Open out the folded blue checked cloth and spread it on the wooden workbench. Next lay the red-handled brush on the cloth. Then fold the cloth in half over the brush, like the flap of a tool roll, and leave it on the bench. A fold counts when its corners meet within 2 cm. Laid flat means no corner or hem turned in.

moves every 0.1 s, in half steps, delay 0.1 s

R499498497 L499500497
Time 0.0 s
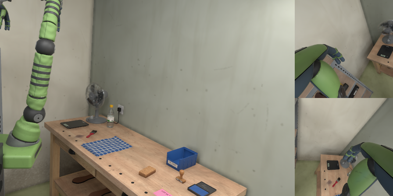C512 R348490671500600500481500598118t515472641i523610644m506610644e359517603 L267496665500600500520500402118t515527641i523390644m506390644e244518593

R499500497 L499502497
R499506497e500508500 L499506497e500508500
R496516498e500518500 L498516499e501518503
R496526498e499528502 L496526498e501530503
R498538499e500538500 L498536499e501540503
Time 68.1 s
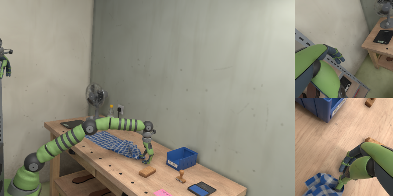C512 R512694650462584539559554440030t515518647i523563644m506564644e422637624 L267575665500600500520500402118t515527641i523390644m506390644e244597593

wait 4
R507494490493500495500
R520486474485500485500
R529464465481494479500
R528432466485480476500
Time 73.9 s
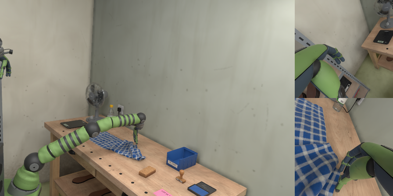C512 R498689712508600498482503598030t515518647i523563644m506564644e424645636 L267575665500600500520500402118t515527641i523390644m506390644e244597593

R498538499494502508500
R498540499494502508500
R498534499494502508500
R498528499495502507500
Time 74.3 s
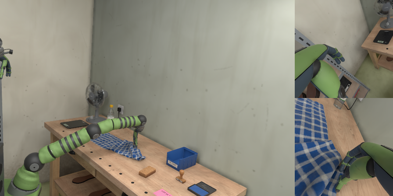C512 R498696712503600495483506598030t515518647i523563644m506564644e426649638 L267575665500600500520500402118t515527641i523390644m506390644e244597593

R498520499496502505500
hold
R499506497
hold
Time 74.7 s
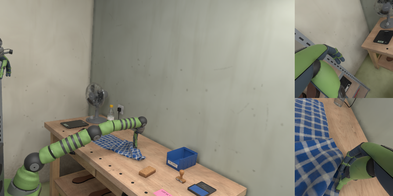C512 R497698712501600493483507598030t515518647i523563643m506563644e427651640 L267575665500600500520500402118t515527641i523390644m506390644e244597593

hold
Rt500503500i500498500m500497500
Rt500505500i500496500m500495500
hold
Rt500505500i500497501m500495500
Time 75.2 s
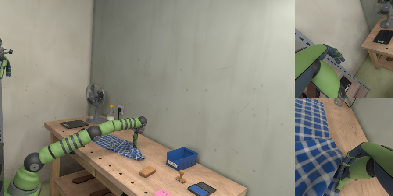C512 R497698712501600493483507598025t514520647i523560643m506560643e427652640 L267575665500600500520500402118t515527641i523390644m506390644e244597593

Rt500505500i500496501m500495500
Rt501505500i500496500m500495500
Rt501505500i500495500m500495500
Rt501505500i500495500m500495500
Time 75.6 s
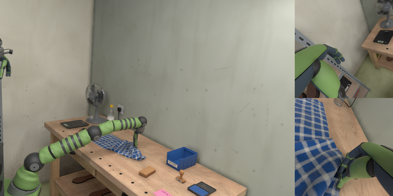C512 R497698712501600493483507598016t514523646i523555644m506554644e427652640 L267575665500600500520500402118t515527641i523390644m506390644e244597593

Rt500505500m500495500
Rt500505500i500495500m500495500
Rt501500500i500495500m500495500
Ri500495500m500495500
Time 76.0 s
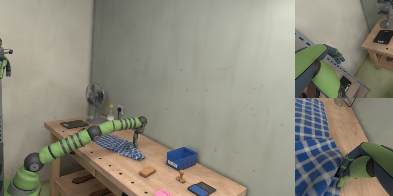C512 R497698711501600493483507598008t514525646i523549644m506547644e427652640 L267575665500600500520500402118t515527641i523390644m506390644e244597593

Ri500495500m500495500
Ri500495500m500496500
Ri500495500
Rt501508500i499497498m499498498
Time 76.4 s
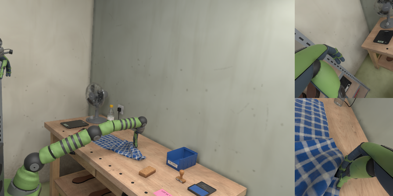C512 R497698712501600493483507598003t515524646i523543644m506542644e427652640 L267575665500600500520500402118t515527641i523390644m506390644e244597593

Rt501516500i498494496m499496497
Rt501522499i497492495m499494497
Rm500494497
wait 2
R501482487
R504456476
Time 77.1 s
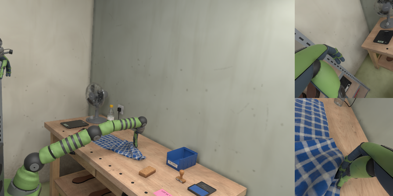C512 R497698711501600493483507598001t514526646i522543643m506541643e427652640 L267575665500600500520500402118t515527641i523390644m506390644e244597593

R506430466503500499500t502520499i497490495m499494497
R505416463503500497500
R502436470
Ri498490495
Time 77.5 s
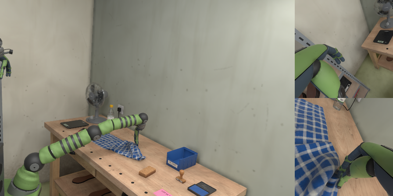C512 R499687706502600494483506598000t513527646i522543643m506541643e426651639 L267575665500600500520500402118t515527641i523390644m506390644e244597593

hold
hold
hold
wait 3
R498468479505500498500
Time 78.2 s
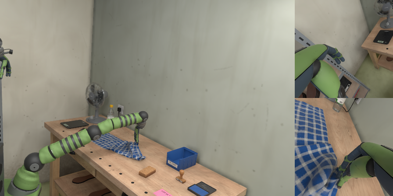C512 R499685705502600494483506598000t513527646i523543643m506541643e426651639 L267575665500600500520500402118t515527641i523390644m506390644e244597593

R499438458508500497500
R498404436513500495500
R496390424515500496500
R494384414518500495500
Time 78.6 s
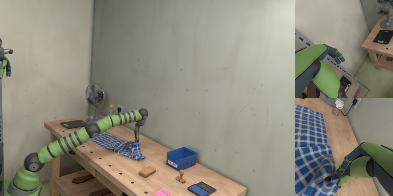C512 R499673698504600500483501599000t513527646i523543643m506541643e424642631 L267575665500600499520500402118t515527641i523390644m506390644e244597593

R488384407519500495500
R481390400519500495500
R471400393519500495500e446416409
R462412387518500495500e432410411
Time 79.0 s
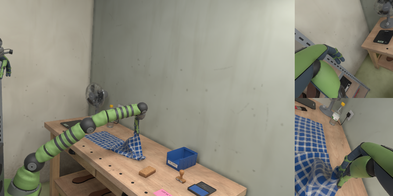C512 R497655683507599511483491598000t513527646i523543643m506541643e418629618 L267575665500600499520500402118t515527641i523390644m506390644e244597593

R453422383518500495500e416410423
R446434380518500495500e402410450
R443450376518500495500e396418478
R441470371518500495500e398428499
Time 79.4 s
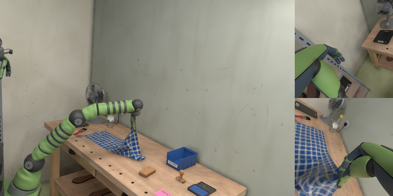C512 R489644664510597521483481597000t513527646i523543643m506541643e402614607 L267575665500600500520500402118t515527641i523390644m506390644e244597593

R440492369519500495500e407442507
R439520370519500495500
R439546375519500495500
R442568385519500495500
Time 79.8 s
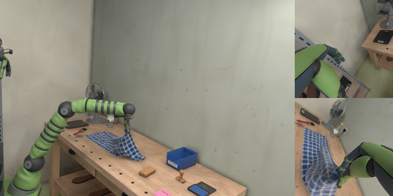C512 R480646644514594531482471594000t513527646i523543643m506541643e387605609 L267575665500600500520500402118t515527641i523390644m506390644e244597593

R446582391519500495500t503520499
R448590396518500495500
R449594399517498497500
R448596400515498496500
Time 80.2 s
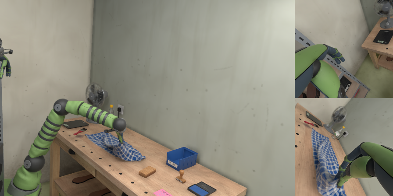C512 R471660627517589542481461590000t513528647i523543643m506541644e383603609 L267575665500600500520500402118t515527641i523390644m506390644e244597593

R448596400515500496500
R448596400517500497500
R447594402517500497500e544520476
R452594406517498497500
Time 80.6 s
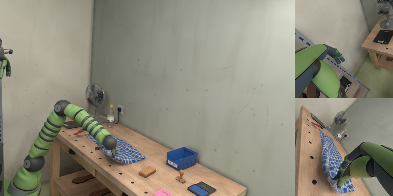C512 R463675611519584550480453586000t513528647i523543643m506541644e387605605 L267575665500600500520500402118t515527641i523390644m506390644e244597593

R453592414515498496500
R459590425
R472572448
R483556469
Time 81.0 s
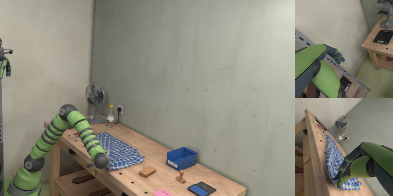C512 R457689600520580556478448583000t513528647i523543643m506541644e396609601 L267575664500600500520500402118t515527641i523390644m506390644e244597593

R489546480
R492530488
hold
hold
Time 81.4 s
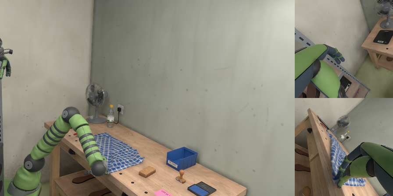C512 R456695597520580556478448583000t513528647i523543643m506541644e399612600 L267575665500600500520500402118t515527641i523390644m506390644e244597593

hold
hold
hold
hold
R499500502
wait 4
R505482493504510511500
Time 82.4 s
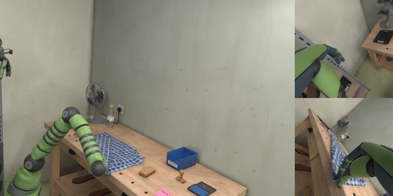C512 R456696597520581556478448583000t513528647i523543643m506541644e399612600 L267575665500600500520500402118t515527641i523390644m506390644e244597593

R511466485510520522500
R518452479512528532500
R519450478513530534500
R521454477514530537500
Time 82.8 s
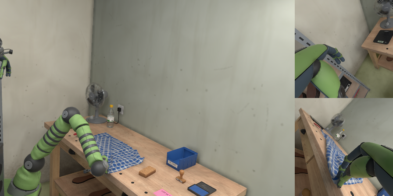C512 R458691595516580557494443582000t513528647i523543643m506541644e399612599 L267575665500600500520500402118t515527641i523390644m506390644e244597593

R519462476514530537500
R522476470514532537500
R523490467515532535500
R525506463515532535500
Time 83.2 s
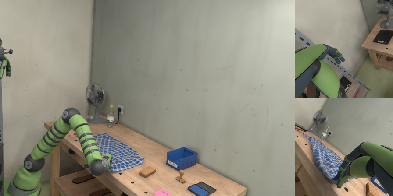C512 R461685591510578561520438576000t513528647i523543643m506541644e401613598 L267575665500600500520500402118t515527641i523390644m506390644e244597593

R522522464513528534500
R516536470509520524500
R509548475
R503550484
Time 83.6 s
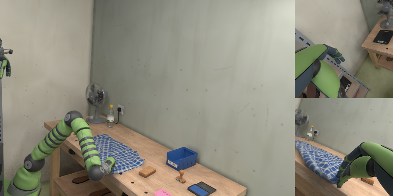C512 R465689586506575566542438567000t513528647i523543644m506542644e407617595 L267575664500600500520500402118t515527641i523390644m506390644e244597593

R499546488
R496532494
R497516497
hold
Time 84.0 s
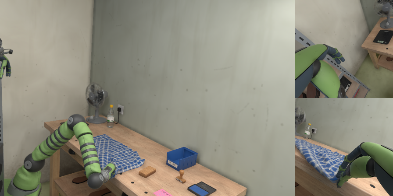C512 R465696584506575566543438566000t513528647i523543644m506541644e410620593 L267575664500600500520500402118t515527641i523390644m506390644e244597593

hold
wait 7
Rt502514500i498495497m500498498
Rt502502500i500508499m500510499
Rt501492500i500518500m500519501
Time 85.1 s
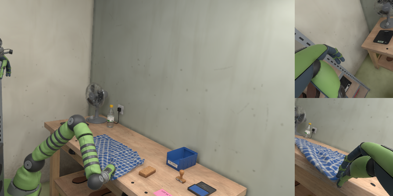C512 R465696584506575566543438566000t514529647i523544644m506543644e410620593 L267575664500600500520500402118t515527641i523390644m506390644e244597593

Rt501488500i500517500m500514499
Ri500513501m500513501
Rm500506500
Ri500502500
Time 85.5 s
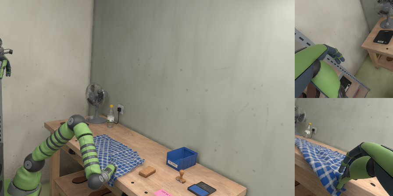C512 R465696584506575566543438566028t515519647i523563644m506562644e410620593 L267575664500600500520500402118t515527641i523390644m506390644e244597593

hold
hold
R498496499
R493474490496498500500
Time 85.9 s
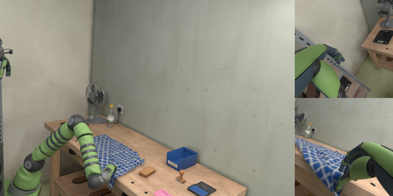C512 R465696584506575566543438566031t515518647i523564644m506564644e410620593 L267575664500600500520500402118t515527641i523390644m506390644e244597593

R487444481492494499500
R487416505486492498500
R491400546484488497500
R494404593482488496500
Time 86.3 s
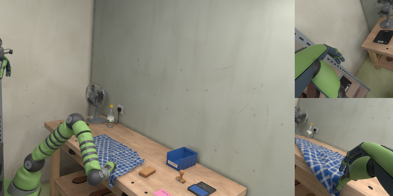C512 R463688583504578562540442570031t515518647i523564644m506564644e404615596 L267575664500600500520500402118t515527641i523390644m506390644e244597593

R491416619482488496500
R485440633482488496500
R477464641482488496500
R471482645482488496500
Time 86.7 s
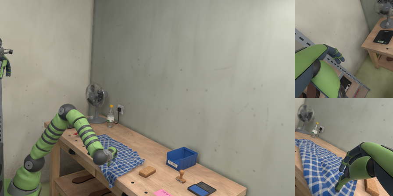C512 R462676601502584554534449579031t515518647i523564644m506564644e387605604 L267575665500600500520500402118t515527641i523390644m506390644e244597593

R468492647484488497500
R468496647484488497500
R468498647484488497500
R468498647482488496500
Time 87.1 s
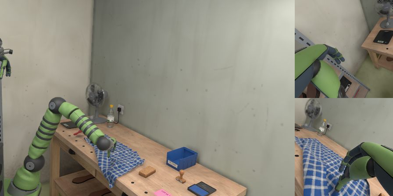C512 R457675625499589545528457586031t515518647i523564644m506564644e373599607 L267575665500600500520500402118t515527641i523390644m506390644e244597593

R468498647482488496500
R468498647483488495500
R468498647485488495500
R466498647484488497500e482496507
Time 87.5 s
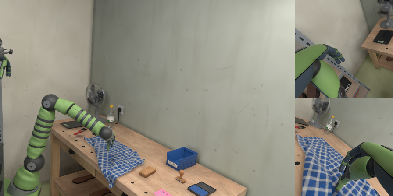C512 R453675649498593535521466592031t515518647i523564644m506564644e364597607 L267575665500600500520500402118t515527641i523390644m506390644e244597593

R465500649484488497500e493500512
R467498649484488497500
R467498649485488495500
R468498647485488495500
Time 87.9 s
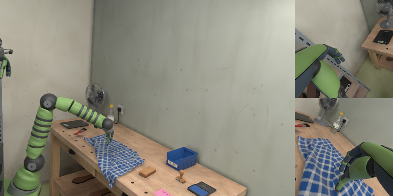C512 R447676673497597526514475596031t515518647i523564644m506564644e364597609 L267575665500600500520500402118t515527641i523390644m506390644e244597593

R468498647485488495500
R468498647485488495500
R466500647484488497500
R466502647484488497500
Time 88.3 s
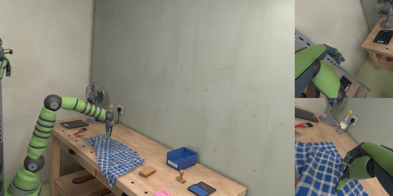C512 R443676697497599516507484599031t515518647i523564644m506564644e372599612 L267575665500600500520500402118t515527641i523390644m506390644e244597593

R466504647484488497500
R464510646485488495500
R462518645485488495500
R459528642485488495500
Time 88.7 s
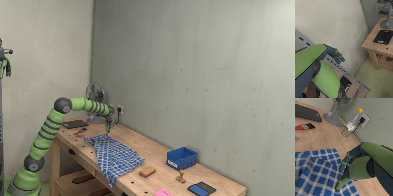C512 R437678720498600505499495600031t515518647i523564644m506564644e387606620 L267575665500600500520500402118t515527641i523390644m506390644e244597593

R458536639485488495500e588574589
R461540627486490496500
R463538613488490497500
R474526578493494497500
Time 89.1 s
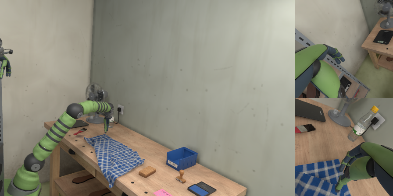C512 R431684743499600496492504600031t515518647i523564644m506564644e400618635 L267575665500600500520500402118t515527641i523390644m506390644e244597593

R484514541495496498500
R494502513
hold
hold
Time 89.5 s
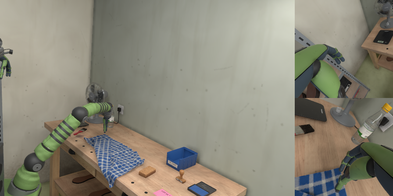C512 R429687750500600493490507599031t515518647i523564644m506564644e401622641 L267575665500600500520500402118t515527641i523390644m506390644e244597593

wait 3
R500496496
hold
R500496496
hold
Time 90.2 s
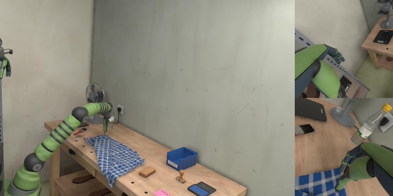C512 R429687750500600493490507599031t515518647i523564644m506564644e401622640 L267575665500600500520500402118t515527641i523390644m506390644e244597593

hold
R499518497
R499540497
R499552497
R499550497
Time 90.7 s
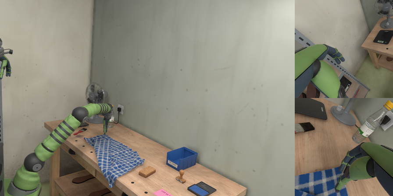C512 R429692750500600493490507599031t515518647i523564644m506564644e402622640 L267575665500600500520500402118t515527641i523390644m506390644e244597593

R497540497
R497530501
R496518518
R496508538
